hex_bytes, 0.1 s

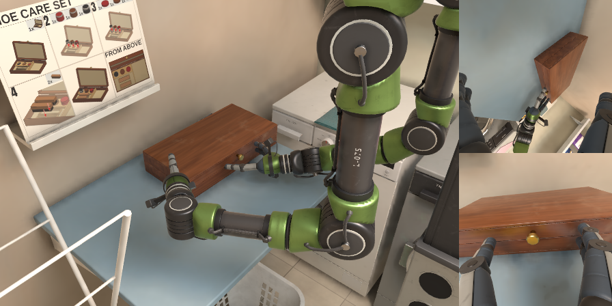R 43 866 1174, -72 24 65, 68 0 74, 126, tips 0 -74 145, 12 74 147, -12 74 146. L -126 784 898, 1 71 71, -33 -66 67, 126, tips 0 103 127, 12 -101 129, -12 -100 130. Base. Camera 1815, 0 59 81, 100 1 0

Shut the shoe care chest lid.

80D7FE7EB800800800008800800800800800800800800800800800800800800800000800800800800800800800800800800800800
